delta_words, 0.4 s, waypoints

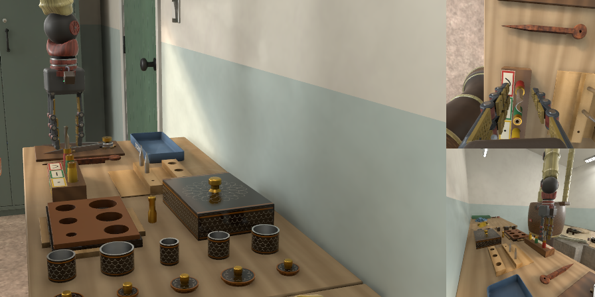R -391 339 1422, -1 100 -1, 90 1 44, 44. Camera 449, 0 25 97, 100 -1 0

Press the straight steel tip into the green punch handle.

R right 16 up 53 away 6 cw 2 open 18
